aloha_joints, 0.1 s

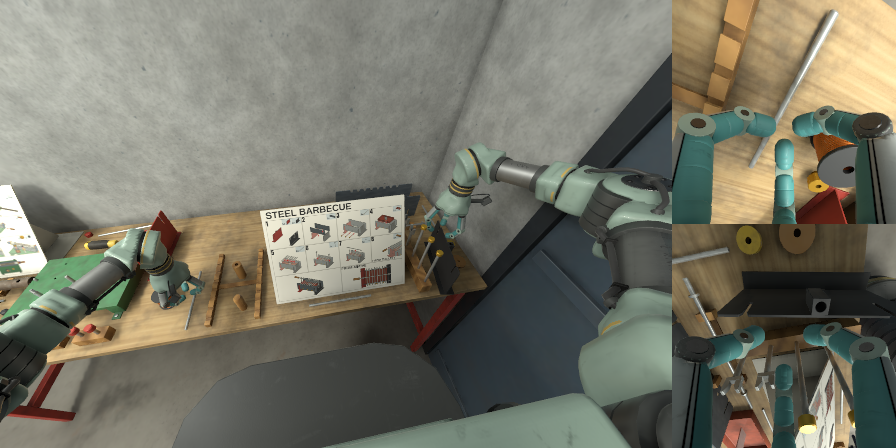R joints 86 53 -101 73 -114 89 34, 550 -428 980, 0 0 -100, -76 65 0, 42, tips 0 -29 146, 25 15 147, -25 14 146. L joints 48 46 -58 75 -147 99 139, 520 380 853, 0 -1 -100, -83 55 0, 17, tips 0 17 133, 14 -9 133, -15 -8 133. Torso joints 485. Base. Camera 107 -13 1522, 68 -11 -72, -16 -99 0
[0.839, 0.807, -1.009, 1.315, -2.560, 1.726, 2.424, 0.12, 0.000, 0.017, 0.133, 0.014, -0.009, 0.133, -0.015, -0.008, 0.133, 1.501, 0.931, -1.768, 1.276, -1.995, 1.560, 0.591, 0.29, 0.000, -0.029, 0.146, 0.025, 0.015, 0.147, -0.025, 0.014, 0.146, 0.485, 0.000, 0.000, 0.000]

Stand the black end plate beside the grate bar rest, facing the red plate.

[0.838, 0.808, -1.008, 1.317, -2.560, 1.726, 2.425, 0.12, 0.000, 0.017, 0.133, 0.014, -0.008, 0.133, -0.015, -0.008, 0.133, 1.517, 0.966, -1.771, 1.334, -2.006, 1.571, 0.609, 0.30, 0.000, -0.029, 0.146, 0.025, 0.014, 0.147, -0.025, 0.015, 0.146, 0.485, 0.000, 0.000, 0.001]
